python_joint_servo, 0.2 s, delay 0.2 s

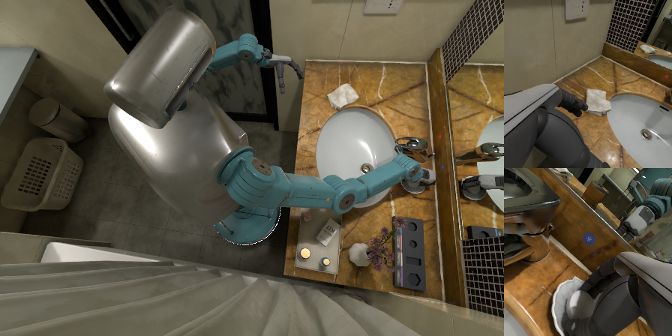R joints 40 31 -14 40 6 -47 50, 562 -545 827, 5 0 -100, 63 -77 3, 42, tips 15 16 124, 21 73 126, 4 74 126. L joints 34 27 -39 116 40 -73 78, 456 32 1031, -11 -71 -70, -96 -9 25, 96, tips 15 12 123, 21 -106 124, 4 -106 125. Torso joints 398. Base. Camera -13 -425 1880, 13 34 -93, 74 -66 -13
right.servo_j([0.704, 0.533, -0.243, 0.697, 0.099, -0.814, 0.869])
right.gripper.move(0.042)
right.move_thumb(0.015, 0.016, 0.124)
right.move_index(0.021, 0.073, 0.126)
right.move_middle(0.004, 0.074, 0.126)
left.servo_j([0.601, 0.477, -0.687, 2.025, 0.700, -1.275, 1.362])
left.gripper.move(0.096)
left.move_thumb(0.015, 0.012, 0.123)
left.move_index(0.021, -0.106, 0.124)
left.move_middle(0.004, -0.106, 0.125)
torso.move(0.398)
base.move(0.000, 0.000, 0.000)

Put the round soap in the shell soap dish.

right.servo_j([0.638, 0.572, -0.218, 0.886, 0.139, -0.932, 0.858])
right.gripper.move(0.066)
right.move_thumb(0.015, 0.005, 0.124)
right.move_index(0.022, 0.086, 0.126)
right.move_middle(0.004, 0.086, 0.126)
